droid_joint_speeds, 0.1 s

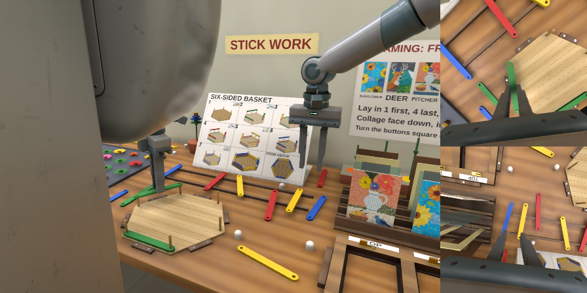R joints 94 43 -125 105 83 -58 -106, 564 -280 121, 0 0 -100, 19 98 0, 36. L joints 67 36 -103 116 61 -75 44, 460 144 51, 0 0 -100, -67 -74 0, 17. Torso joints 805. Base. Camera -237 -238 440, 91 25 -32, 26 -96 -1

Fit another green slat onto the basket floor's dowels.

[0.00, 0.00, 0.00, 0.00, 0.00, 0.00, 0.00, 0.72, -0.04, -0.01, -0.01, -0.05, -0.04, 0.03, -0.02, 1.00, 0.000, 0.000, 0.000, 0.00]
